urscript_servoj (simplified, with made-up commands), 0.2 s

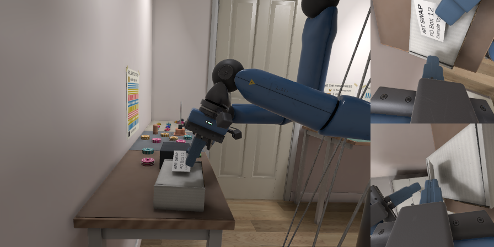R joints -9 -7 96 57 -54 3, 494 2 893, 48 76 -45, 4 -53 -85, 0. L joints -21 2 108 -8 -91 -68, 495 90 901, 35 1 -94, -94 -4 -35, 0. Torso joints 735. Base. Camera 485 569 1077, 6 -98 -17, -100 -6 4
right: servoj([-0.1590, -0.1176, 1.6785, 0.9869, -0.9346, 0.0437])
right: rq_move(255)
left: servoj([-0.3653, 0.0345, 1.8820, -0.1380, -1.5860, -1.1872])
left: rq_move(255)
set_torso([0.735])
set_base([0.000, 0.000, 0.0000])

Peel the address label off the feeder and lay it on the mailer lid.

right: servoj([-0.1568, -0.1115, 1.6483, 1.0026, -0.9235, 0.0171])
left: servoj([-0.3677, 0.0390, 1.8731, -0.1385, -1.5820, -1.1843])
set_base([0.000, 0.000, -0.0001])
